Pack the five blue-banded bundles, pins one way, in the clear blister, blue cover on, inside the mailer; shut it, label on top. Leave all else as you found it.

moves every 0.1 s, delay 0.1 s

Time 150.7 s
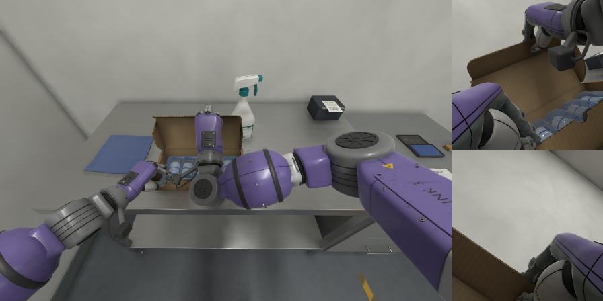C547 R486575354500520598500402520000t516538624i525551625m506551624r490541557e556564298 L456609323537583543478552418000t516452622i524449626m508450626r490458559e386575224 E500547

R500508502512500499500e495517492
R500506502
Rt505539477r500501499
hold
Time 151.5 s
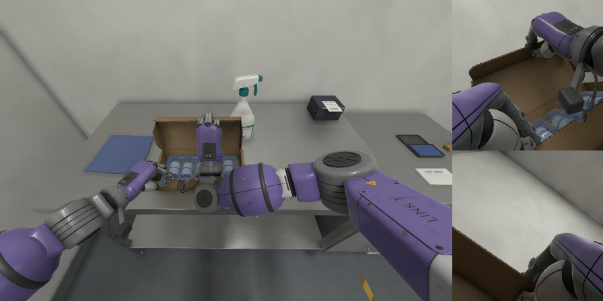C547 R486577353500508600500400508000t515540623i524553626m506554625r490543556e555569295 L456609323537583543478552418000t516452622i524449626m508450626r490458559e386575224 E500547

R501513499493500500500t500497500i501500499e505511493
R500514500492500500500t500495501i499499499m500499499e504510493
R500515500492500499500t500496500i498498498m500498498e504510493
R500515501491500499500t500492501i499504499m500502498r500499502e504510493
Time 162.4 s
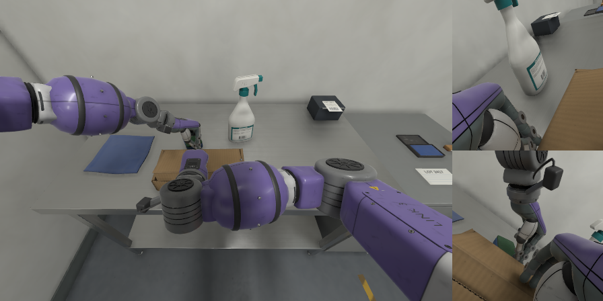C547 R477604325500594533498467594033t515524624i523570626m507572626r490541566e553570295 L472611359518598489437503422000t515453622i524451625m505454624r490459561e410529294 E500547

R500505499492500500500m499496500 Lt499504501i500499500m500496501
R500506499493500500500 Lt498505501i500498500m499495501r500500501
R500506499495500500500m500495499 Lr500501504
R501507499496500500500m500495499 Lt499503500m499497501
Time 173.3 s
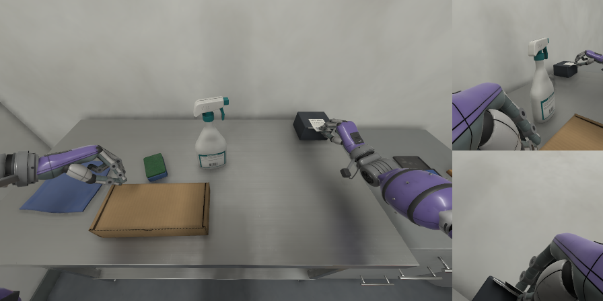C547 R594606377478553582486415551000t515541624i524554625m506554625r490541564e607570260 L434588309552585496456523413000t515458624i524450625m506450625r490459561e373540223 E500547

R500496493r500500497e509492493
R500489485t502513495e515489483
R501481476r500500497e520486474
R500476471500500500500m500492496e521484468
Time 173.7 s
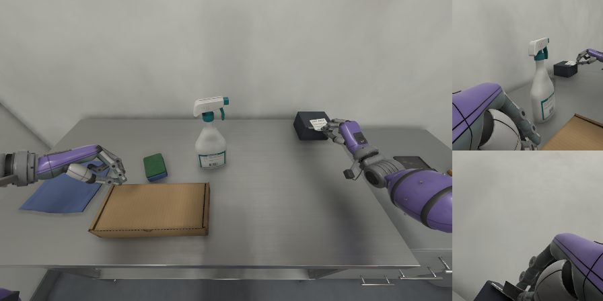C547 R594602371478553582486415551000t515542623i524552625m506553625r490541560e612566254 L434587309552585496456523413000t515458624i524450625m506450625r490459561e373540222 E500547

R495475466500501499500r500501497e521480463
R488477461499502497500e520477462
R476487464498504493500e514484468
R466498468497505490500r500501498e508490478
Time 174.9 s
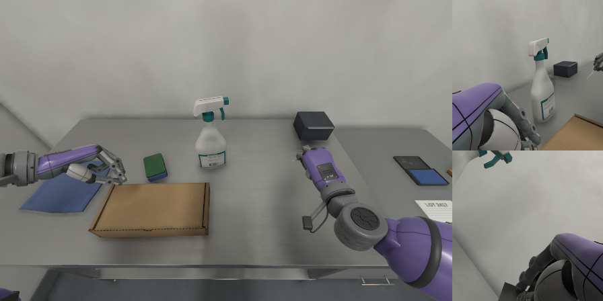C547 R552599331514565575472430566000t515542623i524552625m507552625r490542556e615570238 L434587309552585496456523413000t515458624i524450625m506450625r490459561e373540222 E500547

R447498482501497503500
R449497483502497504500
R448497483502496505500
R449497484502496506500
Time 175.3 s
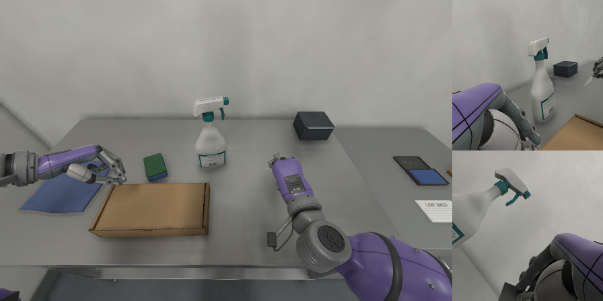C547 R529598324507564577474427563000t515542623i524552625m507552625r490542556e602586240 L434588309552585496456523413000t515458624i524450625m506450625r490459561e373540222 E500547

R448497484502496505500
R448497484502497505500
R447497484502496505500
R449496484502496506500
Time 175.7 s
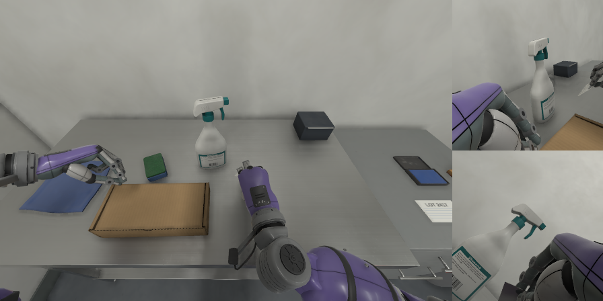C547 R507596317498562579476423560000t515542623i524552625m507552625r490542556e585599241 L434588309552585496456523413000t515458624i524450625m506450625r490459561e373540222 E500547

R449497483502496506500e458519502
R448497483502496505500e457516501
R447497483502496505500e456513504
R447497483502496505500e457509505
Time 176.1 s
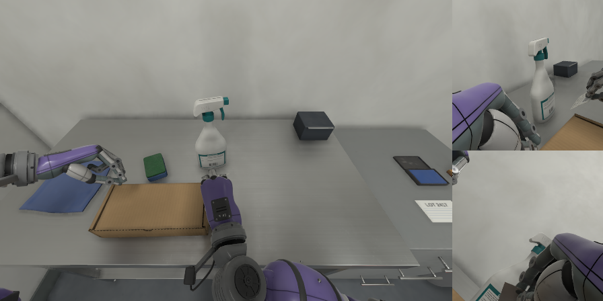C547 R485595310490559580480420556000t515542623i524552625m507552625r490542556e567606242 L434588309552585496456523413000t515458624i524450625m506450625r490459561e373540222 E500547

R448497484502496505500e458507504
R449497484502496506500e458505500
R451497484502496506500e459504498
R454497485502497505500e462501497
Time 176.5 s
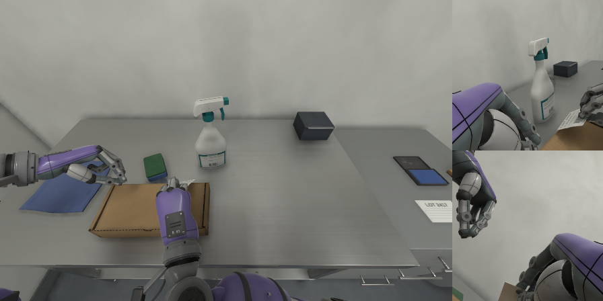C547 R463593303481555581483417553000t515542623i524552625m507552625r490542556e549608242 L434588309552585496456523413000t515458624i524450625m506450625r490459561e373540222 E500547

R462498488501497503500
R472498491501498503500
R484499495500498502500
R494499498
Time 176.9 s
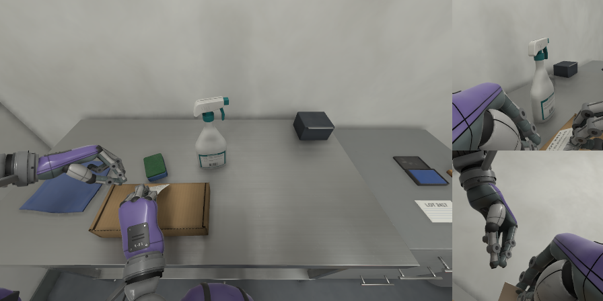C547 R450592299477553582485415551000t515542623i524552625m507552625r490542556e538608241 L434588309552585496456523413000t515458624i524450625m506450625r490459561e373540222 E500547

hold
hold
R500507502
R500514503
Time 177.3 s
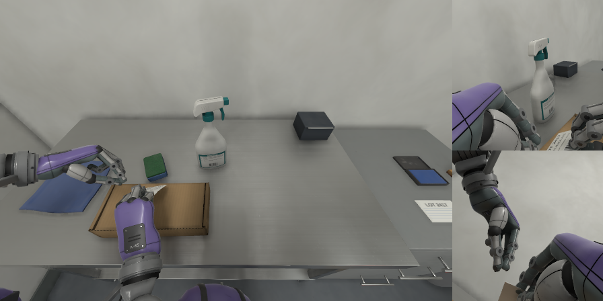C547 R450593299476553581485415551000t515542623i524552625m507552625r490542556e538608241 L434588309552585496456523413000t515458624i524450625m506450625r490459561e373540222 E500547

R500517501
R500516498
R500512496
R500511495 L501501500
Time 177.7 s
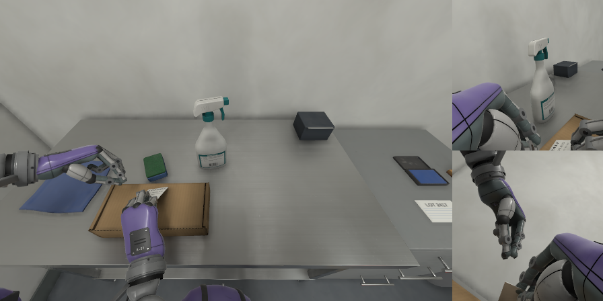C547 R450600299476553581485415551000t515542623i524552625m507552625r490542556e540608240 L434588309552585496456523413000t515458624i524450625m506450625r490459561e373540222 E500547

R500510494 L508508500
R500510495 L516517501
R500509496e501500501 L523525501
R500508497 L527529501
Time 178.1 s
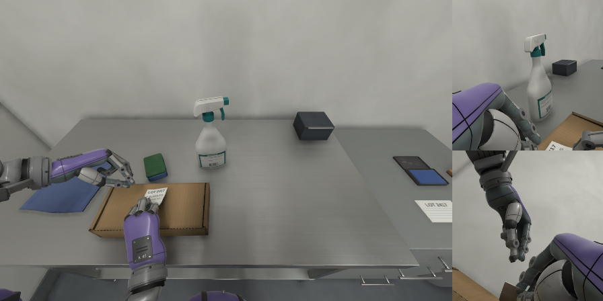C547 R450604297476553581485415551000t515542623i524552625m507552625r490542556e540609239 L440594309552585496456523413000t515458624i524450625m506450625r490459561e373537228 E500547

R500505499 L524529501
L518524501500499500500
L510519500
L504514500
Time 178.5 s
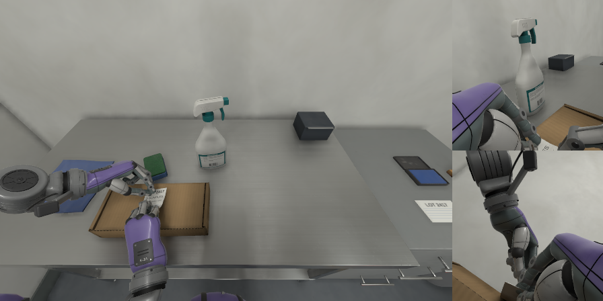C547 R450605296476553581485415551000t515542623i524552625m507552625r490542556e541609239 L448604310552585496456523413000t515458624i524450625m506450625r490459561e374533239 E500547

L500510500
L500507500
L500504500t500498499m500501500
hold
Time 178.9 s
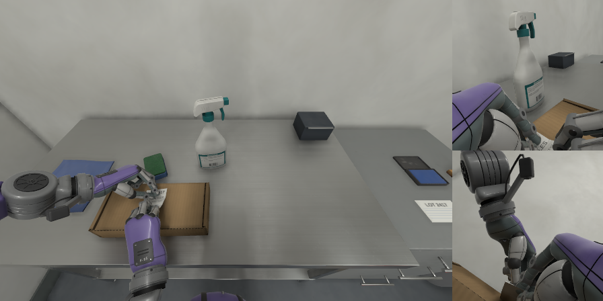C547 R450605297476553581485415551000t515542624i524552625m507552625r490542556e540609239 L449607310552585497456523413000t515458624i524450625m506451624r490459561e374534241 E500547

hold
Lt500498499
Rt501509497i498494497m499494497r500501500
Rt500503499i499498499m500498499r500501500
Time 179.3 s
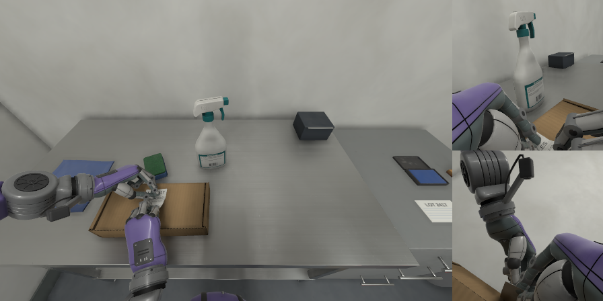C547 R450605297476553581485415551000t515541624i524552625m507552625r490543556e541609239 L449607310552585497456523413000t515459624i524450625m506451624r490459561e374534241 E500547

Rt500499500i500501500m500501500r500499500
Rt500499500i500501500m500502500r500499500
Rt500498500i500502500m500503500
Rt500498500i500503500m500503500
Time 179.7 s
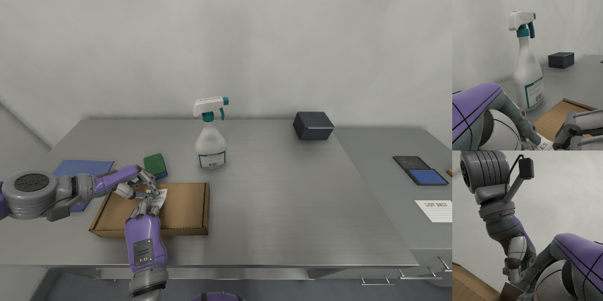C547 R450605297476553581485415551000t515540624i524554625m507554625r490542556e541609239 L449607310552585497456523413000t515459623i524450625m506451624r490459561e374534241 E500547

Rt500494500i500506500m500507500r500500502
Rt500490500i500508500m500508500r500499505
Rt500489500r500498507
Rt500491500r500498506 Lm500500501
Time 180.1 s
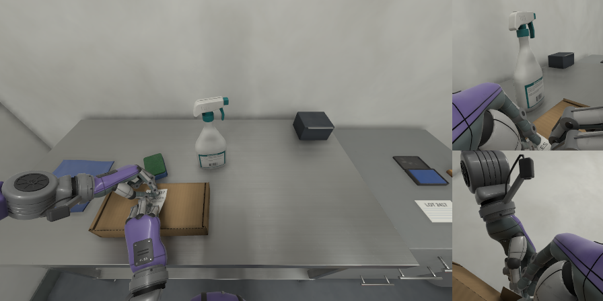C547 R450605297476553581485415551017t515530624i524562625m507562625r490541560e540609239 L449607310552585497456523413000t515459623i524450625m506451624r490459561e374534241 E500547

Rr500499505
R500499499r500500503
hold
R500499499 Lt500498499m499499501
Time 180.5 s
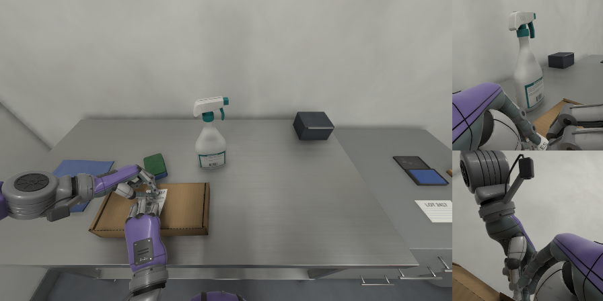C547 R450605297476553581485415551021t515526624i524563625m507563625r490540565e540609240 L449607310552585497456523413000t515459624i524450625m506451624r490459561e374534241 E500547

R500499499t500499500m499501500
Rt500501500
R499499499
Rt500502500
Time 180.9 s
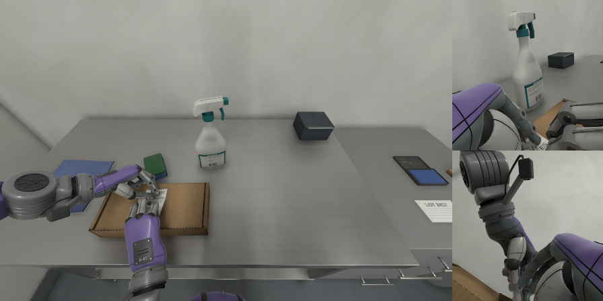C547 R450604297476553581485415551022t515526624i524563625m506564625r490540565e540609239 L449607310552585497456523413000t515459623i524450625m505451624r490459561e374534241 E500547

R500499499t500502500
R501500498t500502501 Lm500500501
R501501497t500503500
R501501496t500502500
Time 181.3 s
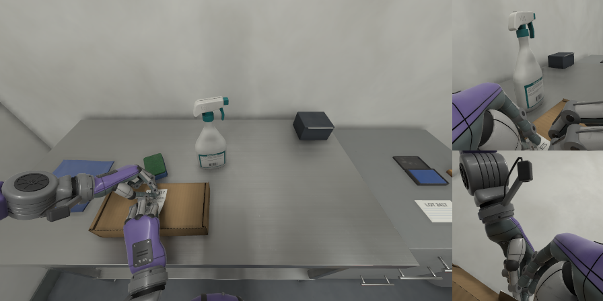C547 R450604296476553581485415551019t515529625i524563625m506564625r490540565e541609239 L449607310552585497456523413000t515459623i524450625m505451624r490459561e374534241 E500547

R501500495
R502500493
R503500490
R504500486
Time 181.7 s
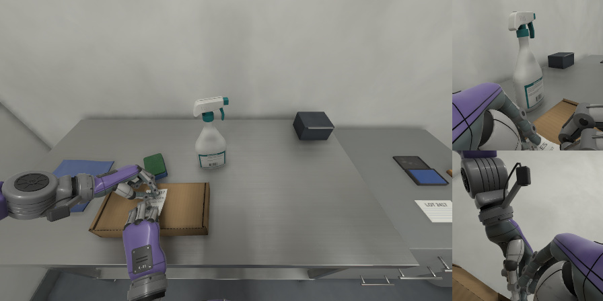C547 R451604292476553581485415551018t515530624i524563625m506564625r490540565e542609237 L449607310552585497456523413000t515459623i524450625m505451624r490459561e374534241 E500547

R504499484
R505494482
R506488480e504501491
R506485480
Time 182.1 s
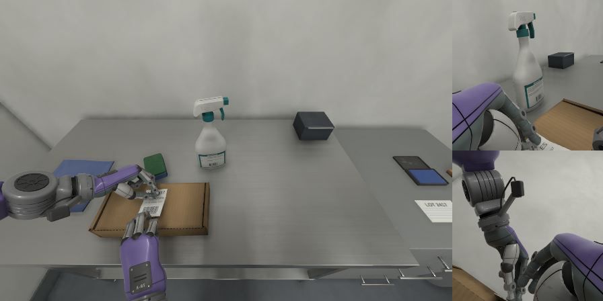C547 R453601284476553581485415551018t515530624i524563625m506564625r490540565e544610232 L449607310552585497456523413000t515459623i524450625m505451624r490459561e374534241 E500547

R505486483
R502491490
hold
Lt501497500m501501500
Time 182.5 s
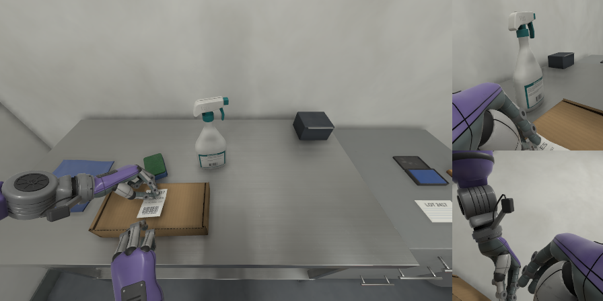C547 R454597280476553581485415551018t515530624i524563625m506564625r490540565e544610230 L449607310552585497456523413000t515459623i524450625m505451624r490459561e374534241 E500547

hold
R500500501
Lt500497499
R505499502t500494500i500507500m500506500 L500498498m500500501
R514496505t500488500i500512500m500512500 L500490496
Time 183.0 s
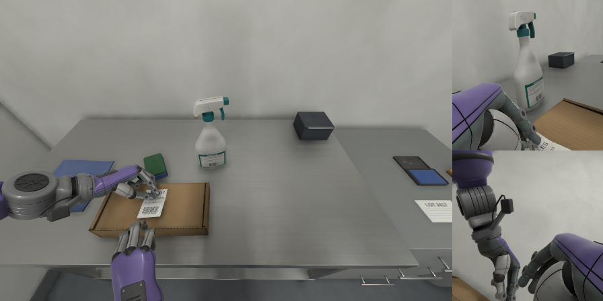C547 R455597280476553581485415551019t515530624i524563625m506564625r490540565e545610230 L448607310552585497457523413000t515459624i524450625m506451624r490459561e374534241 E500547

R524491508t500485500i500515500m500515500 L500486488m499501500
R532488510e529498508 L501491477t500498499
R538487512t500495500e535496510 L501499473
R541487514e538494509 L501504478m500501499
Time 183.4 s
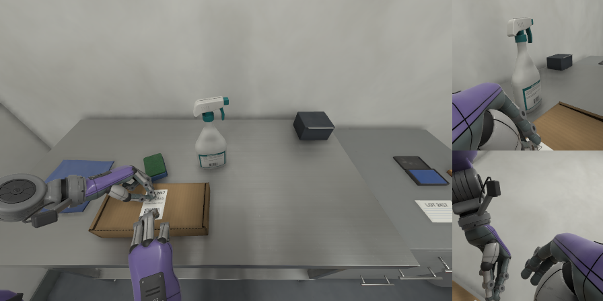C547 R466593283476553581485415551049t515515624i524579625m506579625r490540565e557609233 L449603303552585497457523413000t515458624i524450625m505450625r490459561e373538229 E500547

R540487514e537493507 L501506486t500497500
R536488513e534492507 L501507494
R530489510 L499508498
R522492508 L499508500
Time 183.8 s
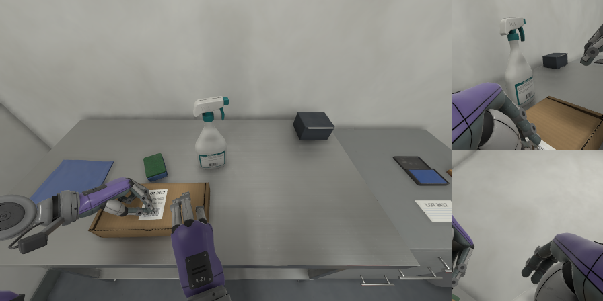C547 R482588289476553581485415551050t515514624i524579625m506580625r490540565e571606235 L449605298552585497457523413000t515458624i524450625m506450625r490459561e373540225 E500547

R514495505 L499506500
hold
R501500500 L497497500
L492488500
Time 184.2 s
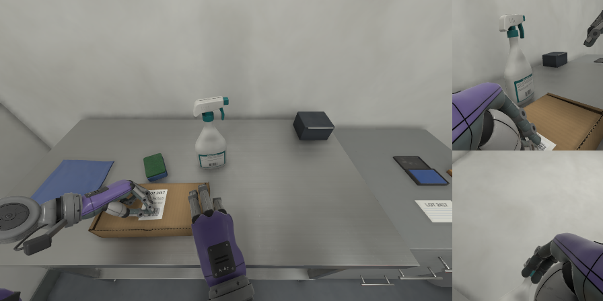C547 R487586290476553581485415551050t515514624i524579625m506580625r490540565e575604236 L448607298552585496456523413000t515458624i524450625m506450625r490459561e373540225 E500547

L486478500
R500500500 L480471498
L473469495
L466471492
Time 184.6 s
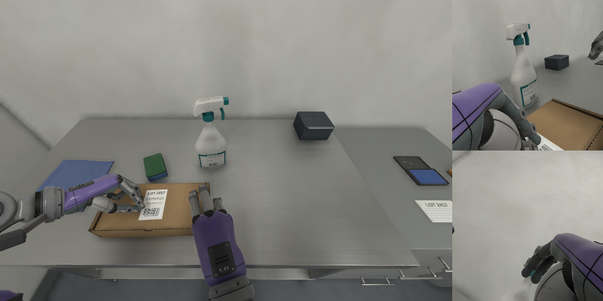C547 R487586290476553581485415551050t515514624i524579625m506580625r490540565e575604236 L442597298552585497457523413000t515458624i524450625m506450625r490459561e375546212 E500547

L463474490e509510471
L461475489
L463477489
L468479490
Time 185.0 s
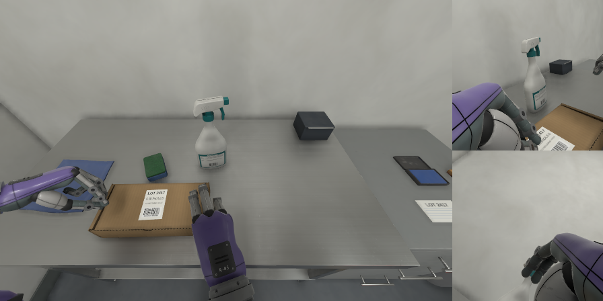C547 R487586290476553581485415551050t515514624i524579625m506580625r490540565e575604236 L426586293552585497457523413000t515458624i524450625m506450625r490459561e379550201 E500547

L473482492
L479487495
L486492497
hold
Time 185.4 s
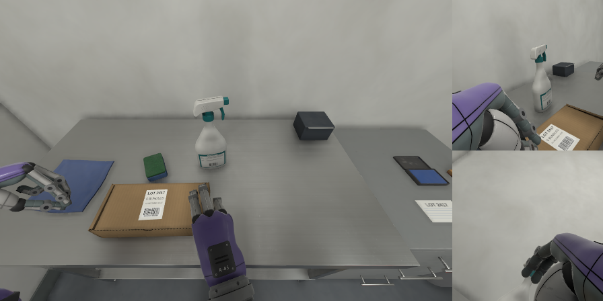C547 R487586290476553581485415551050t515514624i524579625m506580625r490540565e575604236 L416579290552585497457523413000t515458624i524450625m506450625r490459561e381552199 E500547

L499499500
hold
hold
Lt500499499i499500500m501500500
Lt500507500i501493501m501492501r500500502
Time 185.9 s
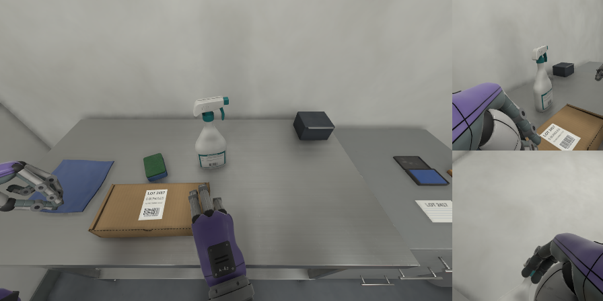C547 R487586290476553581485415551050t515514624i524579625m506580625r490540565e575604236 L415579290552585496457523413000t515458624i524450625m506450625r490459561e381552199 E500547

Lt500515500i501486501m501485500r500501504
Lt500517501i501483501m500482500r500501505
Li499487499
hold
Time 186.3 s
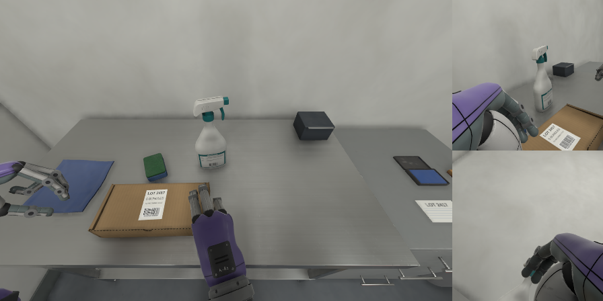C547 R487586290476553581485415551050t515514624i524579625m506580625r490540565e575604236 L415579290552585496457523413027t515474625i524433626m507432625r490460566e381552199 E500547

hold
hold
hold
hold
